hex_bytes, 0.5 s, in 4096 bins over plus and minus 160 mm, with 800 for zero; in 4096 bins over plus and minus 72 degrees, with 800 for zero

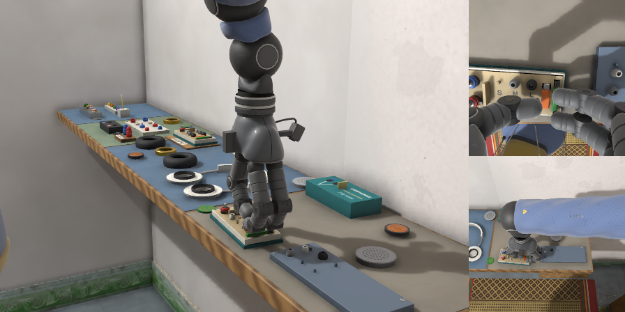R 30 332 822, 0 100 1, 40 1 -92, 10, tips 0 -17 159, 15 16 160, -15 15 160. Camera 361, 0 26 97, 100 0 0

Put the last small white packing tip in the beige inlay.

9F7B6272E7FB801715EC28007F080080080080080080C801
